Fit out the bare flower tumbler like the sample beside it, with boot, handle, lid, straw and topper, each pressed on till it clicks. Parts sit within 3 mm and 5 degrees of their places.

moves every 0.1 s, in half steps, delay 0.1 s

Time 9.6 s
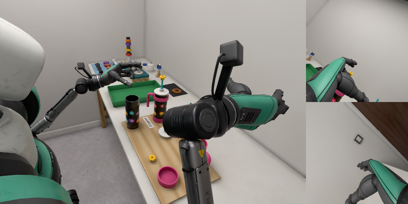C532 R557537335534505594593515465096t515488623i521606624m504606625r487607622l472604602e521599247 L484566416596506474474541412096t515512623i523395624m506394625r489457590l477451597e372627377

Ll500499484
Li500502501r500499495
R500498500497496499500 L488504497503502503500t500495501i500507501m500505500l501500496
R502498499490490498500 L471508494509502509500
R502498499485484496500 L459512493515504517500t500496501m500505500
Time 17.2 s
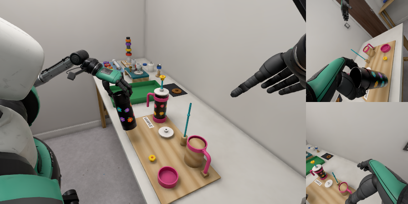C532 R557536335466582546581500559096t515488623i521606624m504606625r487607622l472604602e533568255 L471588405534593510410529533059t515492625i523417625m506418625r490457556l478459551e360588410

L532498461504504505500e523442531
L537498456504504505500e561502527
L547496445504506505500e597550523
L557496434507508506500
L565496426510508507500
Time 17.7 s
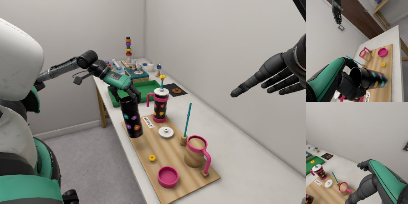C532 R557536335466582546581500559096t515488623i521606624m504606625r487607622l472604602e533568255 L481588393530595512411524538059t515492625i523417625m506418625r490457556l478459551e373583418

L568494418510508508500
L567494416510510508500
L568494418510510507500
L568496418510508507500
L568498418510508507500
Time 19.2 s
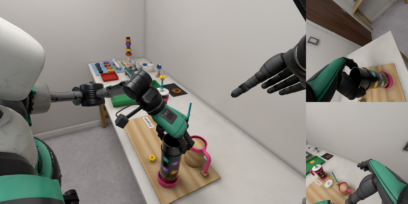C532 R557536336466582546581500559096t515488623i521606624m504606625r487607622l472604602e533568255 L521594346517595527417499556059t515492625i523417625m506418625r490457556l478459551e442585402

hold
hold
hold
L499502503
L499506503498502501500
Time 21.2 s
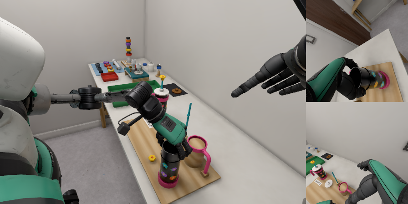C532 R557536335466582546581500559096t515488623i521606624m504606625r487607622l472604602e533568255 L521603347517595525417500556059t515492625i523417625m506418625r490457556l478459551e438590403

L498514501500500500500
L498516501
L500520500
L500524500
L498528501
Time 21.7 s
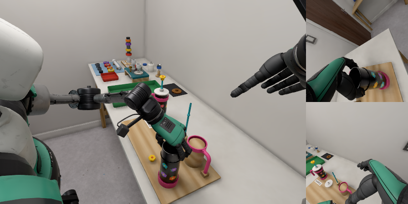C532 R557536335466582546581500559096t515488623i521606624m504606625r487607622l472604602e532568255 L521603347518595525417501556059t512492624i523417625m506418625r490457556l478459551e438591403

L499532503
L499534503
L501538502
R505502502 L503500501500500500500
L502498504500500504500
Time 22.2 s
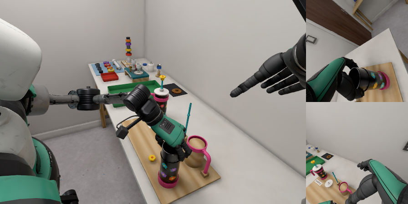C532 R557536335466582546581500559096t515488623i521606624m504606625r487607622l472604602e533568255 L521604347519595525417502556059t510492624i523418625m505419625r490457556l478459551e437592403

hold
hold
L497504499
hold
Lt505457491i499522497m500520495
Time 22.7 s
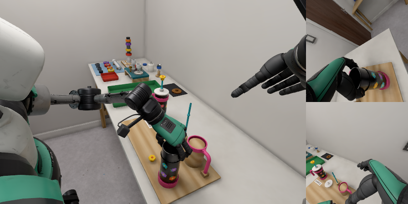C532 R557536335466582546581500559096t515488623i521606624m504606625r487607622l472604602e533568255 L521603347518595525417501556059t512492624i523418625m506419625r490457556l478459551e438591403

L498502501t501483499i499508500m500508499
L498500501t500501500i500499500m500499500
L498498501t500501500
L498492501t500501500i500498500m500499500
L500474500t500501500i500498500m500498500
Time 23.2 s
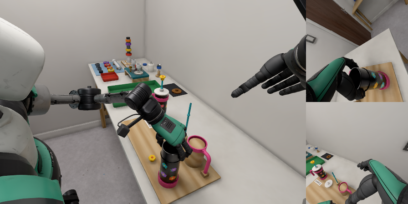C532 R558536335466582546581500559096t515488623i521606624m504606625r487607622l472604602e533568255 L521603347518595525417501556064t512495624i524416625m506417625r490457556l478459551e438591403

L503456501t500504499i500495500m500495500r500501501l500500501
L523456516501494502500t502507500i500491500m500489500r500502504l500501503
L547468535501484502500t502509500i500486500m500486500
L565494549502476499500t502509500m500487500r500501506l501502505
L573516559504472498500t502505500i500494500m500494500r500501505l500500503
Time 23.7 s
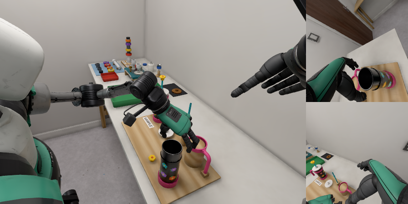C532 R557536335466582546581500559096t515488623i521606624m504606625r487607622l472604602e533568255 L526595351515595526414500551082t513502624i524406626m506406625r490459559l478459553e443585401

L577532561504472498500r500500504l500500503
L576538560502474499500r500500502
L566544551502476499500r500500502l501500502
L553548544504480498500t500499501
L532546527503488497500
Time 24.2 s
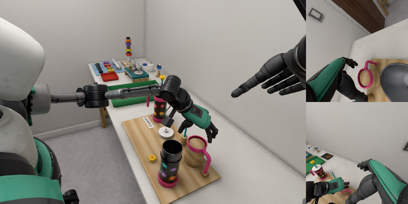C532 R558536335466582546581500559096t515488623i521606624m504606625r487607622l472604602e533568255 L545602366508595530404499529093t515508624i524400626m506399625r490459565l478460558e448584396

L511540510r500500501l500501501
L501524502
L499510498
L499504498500500500500
hold
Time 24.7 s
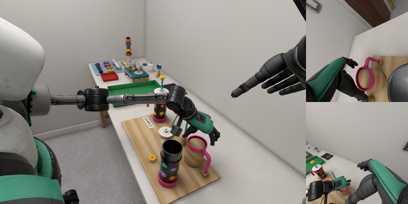C532 R557536335466582546581500559096t515488623i521606624m504606625r487607622l472604602e533568255 L550611370507595532403500524092t515507625i524400626m506399625r490460566l478461559e449586394

hold
hold
L499516498t500497500i500505500m500505500
L498530496
L497528499500498500500t500497500i500504500m500505500e493508503
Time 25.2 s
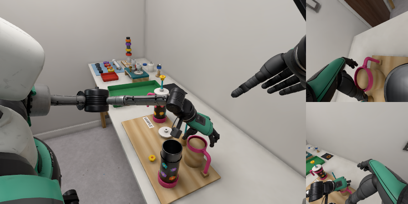C532 R557536335466582546581500559096t515488623i521606624m504606625r487607622l472604602e533568255 L550613370507595531403499524087t515505625i524403626m506402625r490460566l478461559e449587394

L498514501t500497500i500504500m500505500
L500506500i500504500m500505500
Lt500497500i500504500m500505500
Li500504500m500505500
Lt500498499i500504500m500505500
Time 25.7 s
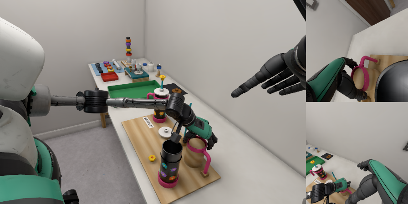C532 R558536335466582546581500559096t515488623i521606624m504606625r487607622l472604602e533568255 L549616370507595532403499523076t515500625i524409626m506410625r490460566l478461559e448588394

Lt500502500i500504500m500505500
Lt499500500i500499500m501500500
Lt500479501i499508500m500508499r500500498l501500499
Lt502459496i499518499m500518496r500500497l501500497
Lt504447490i498527497m499526493
Lm499527493r500500497l501500497
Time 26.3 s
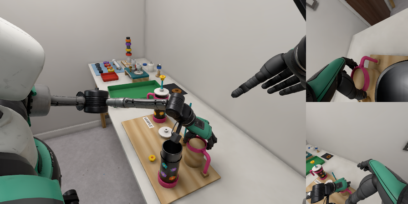C532 R558536335466582546581500559096t515488623i521606624m504606625r487607622l472604602e533568255 L550616370507595532403499523071t515498625i524412625m506412625r490460564l479461558e448588394

L500496500t503449489i498528497m500528493r500500497
L500486500l501499498
L497470499r500500497l500500498
L494446496499502498500
L490428493499504498500m499527493r500499497l500500498
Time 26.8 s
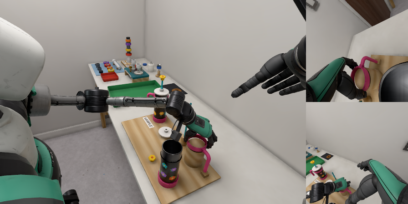C532 R558536335466582546581500559096t515488623i521606624m504606625r487607622l472604602e533568255 L549614369507595531403499523070t515497625i524413626m507413625r490460560l479460554e448587394

L475418483498508496500
L459418473497512495500
L440432462496518491500t504448488r499499498l500499499
L430446453495522489500
L421462448495526489500e462512531
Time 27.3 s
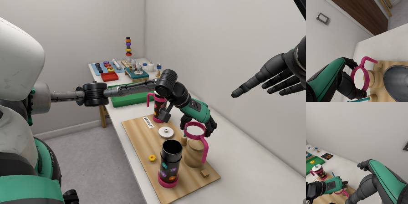C532 R558536335466582546581500559096t515488623i521606624m504606625r487607622l472604602e533568255 L541594364515595529405505532069t515497625i524413626m506413625r490459557l479460552e446583399

L417474446495528489500r500498499l500499499e461516529
L421488448493526490500e460524523
L432504454494522492500
L458518471496514495500
L483526488
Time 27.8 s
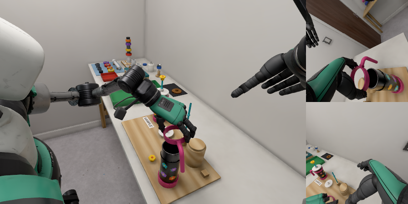C532 R557536335466582546581500559096t515488623i521606624m504606625r487607622l472604602e532568255 L521588350531593520416516552069t516497625i524413626m506413625r490457556l478459551e436588406

L497520497
L499510498
hold
L500500500
hold
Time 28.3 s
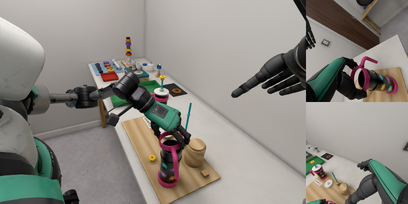C532 R558536335466582546581500559096t515488623i521606624m504606625r487607622l472604602e532568255 L519592349531593518418517554069t516497625i524413626m506413625r490457556l478459551e433591406

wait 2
L502504499
L502508499499500503500
L501510497
L501510497497500503500
L502508499
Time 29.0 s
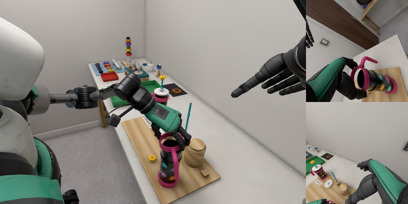C532 R558536335466582546581500559096t515488623i521606624m504606625r487607622l472604602e532568255 L520594348530594518417516554069t516497625i524413626m506413625r490457556l478459551e433592406

L502506499
L505504497
L506502495
L506502495503500501500
L505504496504500505500
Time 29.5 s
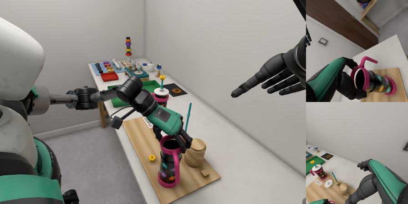C532 R558536335466582546581500559096t515488623i521606624m504606625r487607622l472604602e532568255 L521595348529594517417516554069t516497625i524413626m506413625r490457556l478459551e434592405

L504506498506500508500
L502506499508500512500
L502508499509500514500
L502510499509500514500
L499510498508500512500
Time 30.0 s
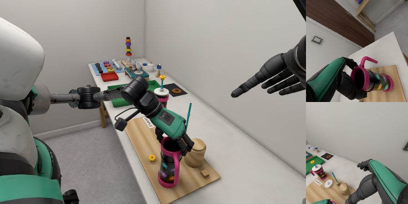C532 R557536335466582546581500559096t515488623i521606624m504606625r487607622l472604602e532568255 L521597347521595522416505555069t516497625i524413626m506413625r490457556l478459551e438590403

L499510498
L500510500502500504500
L500510500
L500510500
L500510500
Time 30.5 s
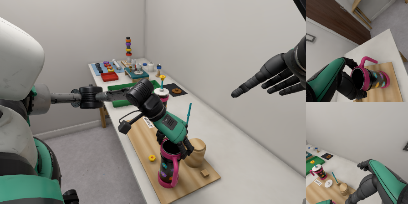C532 R558536335466582546581500559096t515488623i521606624m504606625r487607622l472604602e532568255 L521600347515595526416498555069t516497625i524413626m506413625r490457556l478459551e440589402

L498512501
L497512499
L500510500
L500510500t503449489m500527494
L500510500
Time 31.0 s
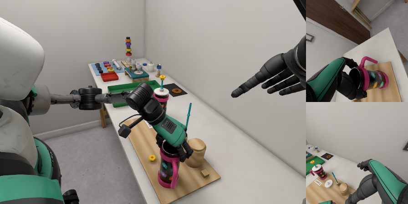C532 R558536335466582546581500559096t515488623i521606624m504606625r487607622l472604602e532568255 L521603347515595526416498555069t516497625i524413626m506413625r490457556l478459551e439590402

L500510500
L498514501
L498518501
L500522500
L501526502
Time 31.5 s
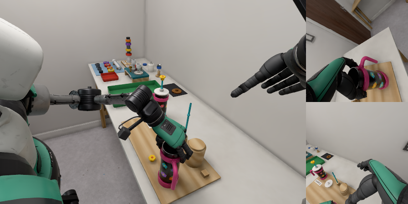C532 R557536335466582546581500559096t515488623i521606624m504606625r487607622l472604602e532568255 L521605347516595526416499555069t515497625i524413626m506413625r490457556l478459551e438591402

L499530503t504447488i498526497m499526494
L499534503
L499536503
R505502502 L503502501500500500500
L502500504499500503500
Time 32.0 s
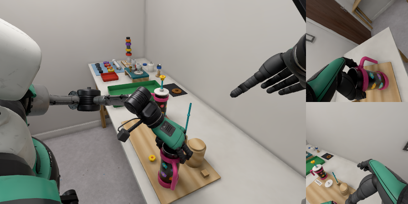C532 R557536335466582546581500559096t515488623i521606624m504606625r487607622l472604602e532568255 L521605347517595526416500554069t512498625i523414626m505414625r490457556l478459551e438592402

hold
L501504502
hold
hold
L499502503502502504500t503454492i498521497m500522495
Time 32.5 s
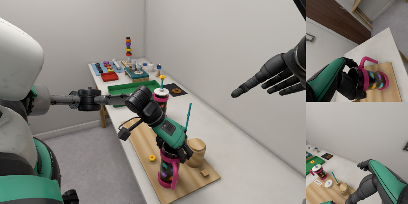C532 R557536335466582546581500559096t515488623i521606624m504606625r487607622l472604602e533568255 L521605347516595525416500554069t514498625i524414626m505413625r490457556l478459551e438592402

L499500503t501480500i499509500m500509499
L501498502501500502500t499500500i501500500m500500501
L501492502t499501500i500499500m500499500
L500478500t499501500i500499500m500499500
L500462500t500501500i500498500m500498499
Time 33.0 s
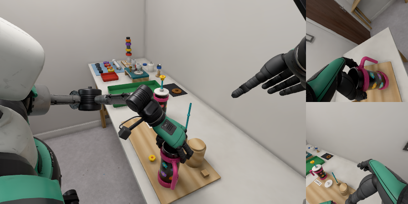C532 R558537335466582546581500559096t515488623i521606624m504606625r487607622l472604602e533568255 L521604347515595526416499555074t514501625i524412626m505412626r490457556l478459551e439591402

L500450500t500503500i500495500m500495500
L499452498t501508499i500489500m500488500r500500503l500501501
L499470498m501490500r500502506l500502505
L500490500t501503500m501494500r500504505l500501504
Lt500499501r500502505l501501506
